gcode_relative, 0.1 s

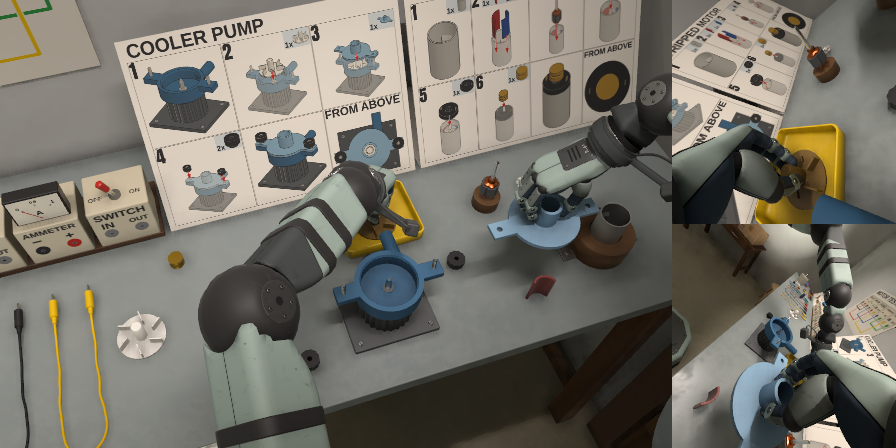R 520 -163 163, -1 -1 -100, 10 100 -1, 26, tips 13 18 104, 18 57 105, 3 58 106, -10 51 102. L 650 31 34, 1 0 -100, -86 52 -1, 12, tips 12 -25 104, 18 -48 106, 3 -51 105, -10 -43 102. Base. Camera 83 206 863, 55 -10 -83, -19 -98 0

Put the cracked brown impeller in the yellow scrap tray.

T1 G91 G1 X0.0 Y0.0 Z0.0 A0.0 B0.0 C0.0 S11.6
T2 G91 G1 X0.0 Y0.0 Z0.0 A0.0 B0.0 C0.0 S16.0
T2 M100 (thumb) 0.0 2.2 0.0
T2 M100 (index) 0.0 -2.2 0.0
T2 M100 (middle) 0.0 -2.3 0.1
T2 M100 (ring) 0.0 -2.7 0.0
